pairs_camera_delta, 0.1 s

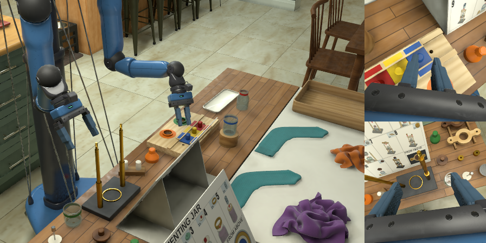R -319 56 1505, 45 89 13, -59 40 -70, 94. L 9 5 1937, 17 98 -8, -94 14 -30, 27. Base. Camera 1133, 4 -85 -53

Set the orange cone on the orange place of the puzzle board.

R: position x=+0 y=+0 z=+0 | L: position x=-41 y=-10 z=-20 rotation rx=+0.5 ry=+3.2 rz=+2.4 grip=+9 | base forward=+0 left=+0 turn_left=+0.0
